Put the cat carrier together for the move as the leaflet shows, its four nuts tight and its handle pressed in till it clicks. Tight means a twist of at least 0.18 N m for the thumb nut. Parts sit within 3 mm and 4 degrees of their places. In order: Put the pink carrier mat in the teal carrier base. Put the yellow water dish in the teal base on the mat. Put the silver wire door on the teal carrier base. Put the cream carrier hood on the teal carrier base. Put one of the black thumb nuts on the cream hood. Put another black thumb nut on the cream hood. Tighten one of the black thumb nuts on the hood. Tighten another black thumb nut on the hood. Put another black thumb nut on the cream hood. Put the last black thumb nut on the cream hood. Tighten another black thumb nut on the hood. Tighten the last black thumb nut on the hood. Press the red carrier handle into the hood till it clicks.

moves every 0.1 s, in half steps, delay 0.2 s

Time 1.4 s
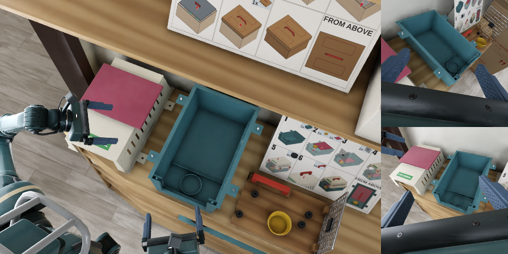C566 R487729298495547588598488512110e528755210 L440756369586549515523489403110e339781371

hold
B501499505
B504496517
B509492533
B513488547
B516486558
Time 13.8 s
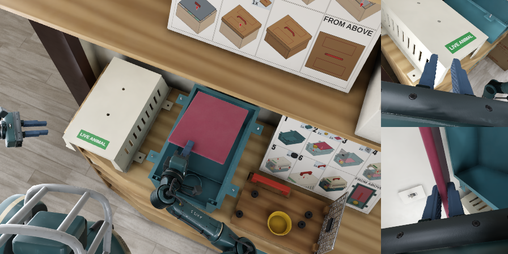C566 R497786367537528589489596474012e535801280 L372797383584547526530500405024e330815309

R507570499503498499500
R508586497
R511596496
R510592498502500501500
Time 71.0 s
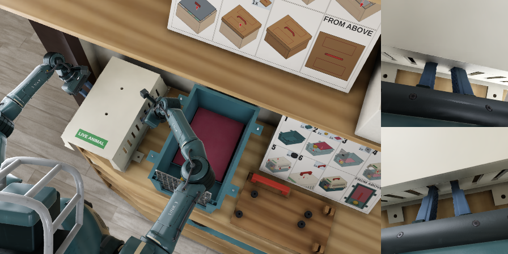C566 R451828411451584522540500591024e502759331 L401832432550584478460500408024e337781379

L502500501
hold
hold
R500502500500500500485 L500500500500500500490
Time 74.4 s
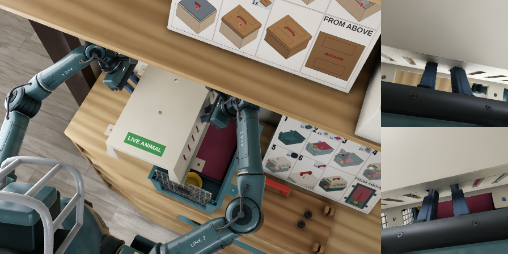C566 R512764379449583521538500593022e531731294 L462768400550584479462500407022e372755386

R588502463 L586504462
R576506469 L572506467
R558506477 L555506476
R538504486 L537504485
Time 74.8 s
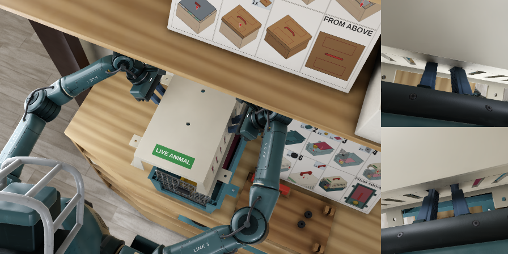C566 R531765371449583521538499593022e534733289 L481769392550584479462500407022e388752381

R519502494 L517502493
R507500499
hold
hold
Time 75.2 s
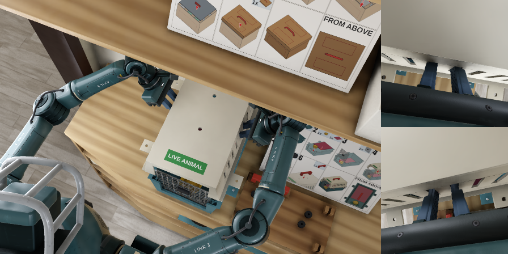C566 R536765369449583522538499593022e534734289 L486769390550584479462500407022e392751379

R503506499498504499500 L502506501500504500500
R504514500498506499500 L503514504502506501500
R504528500 L504526504503506499500
R505540498498506499500 L505538503
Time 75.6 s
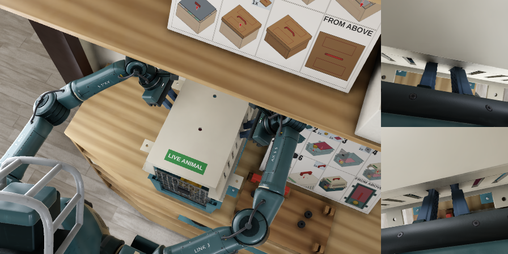C566 R536767369450584522539499592022e535734289 L486771390550584478461500408022e393752379

R504550500 L504548504
R502554501 L503552504
R502546501498502499500 L501544503
R500532500 L499530502
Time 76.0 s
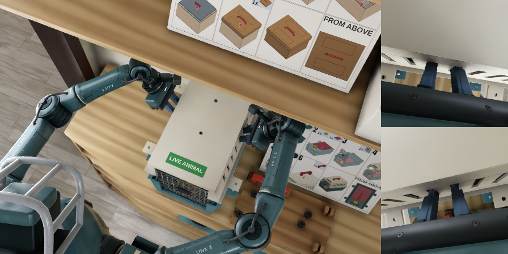C566 R537777369450584523541499591022e536739287 L488781391550584478459500409022e393757379

R500514500 L499514502
R498504499
hold
hold
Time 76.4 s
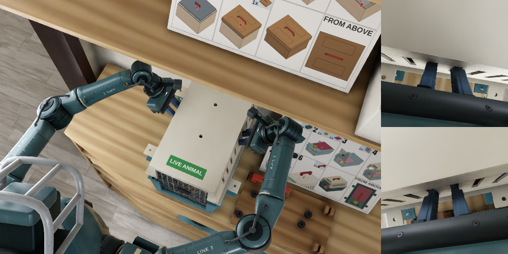C566 R537782369450584523541499591022e537741286 L488786391550584478459500409022e392759379

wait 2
R501498498496502498500
Re496488503
R498498499
L498498499
R500498500
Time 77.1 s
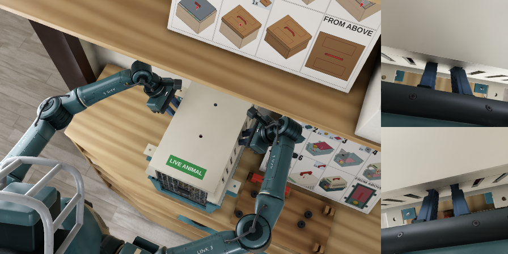C566 R537781369451584523541499591022e536739286 L488785391550584478459500409022e392759379

hold
R500502500 L500502500
R500510500497502501500 L500510500
R502522501 L500520500
